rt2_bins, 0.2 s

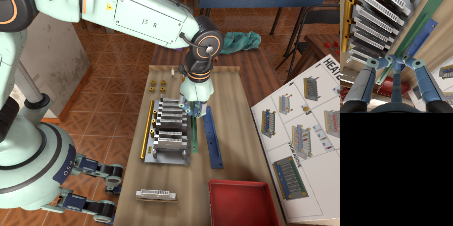R 534 114 131, 0 0 -100, 100 0 0, 0, tips 0 -9 147, 5 5 146, -6 5 145. Base. Camera 488 -250 566, -6 63 -77, 100 5 -3

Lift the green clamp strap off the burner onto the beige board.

0 147 123 121 128 129 128 241 128 128 128 128 128 128 128 128 128 128 128 128
